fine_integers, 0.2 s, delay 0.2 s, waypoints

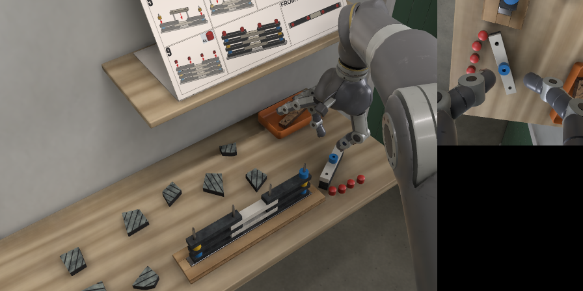R 721 -79 142, 3 8 -100, 82 57 7, 33, tips 0 -30 176, 30 124 157, 0 26 178, -30 124 158. Base. Camera 64 249 847, 69 -7 -72, -17 -98 -6
72126,-7856,14166,-14482,-27784,-1350,3258,0,-2951,17582,3034,12427,15708,0,2638,17787,-3034,12382,15752,0,0,0

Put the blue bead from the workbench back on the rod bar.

73353,-9586,10166,-10924,-29497,-430,3231,0,-2940,17558,3034,12449,15692,0,2712,17810,-3034,12466,15653,-76,3,4
